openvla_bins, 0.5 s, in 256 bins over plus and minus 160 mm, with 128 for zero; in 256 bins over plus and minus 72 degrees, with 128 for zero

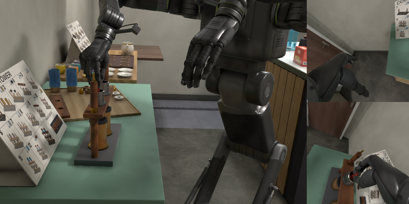R -175 -60 1062, -5 96 26, -38 22 -90, 2, tips 14 36 124, 24 53 126, 6 54 125, -10 43 56, -22 42 51. L 113 -58 774, -5 95 31, 69 -20 70, 96, tips 15 12 123, 21 -106 124, 4 -106 125, -13 -107 122, -28 -104 102. Base. Camera 528, 4 -95 -31

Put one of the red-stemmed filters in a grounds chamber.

128 134 130 128 128 128 0 128 128 128 128 128 128 128 128 128 128 128 128 128 128 128 128 128 128 128 128 128 255 128 128 128 128 128 128 128 128 128 128 128 128 128 128 128 128 128 128
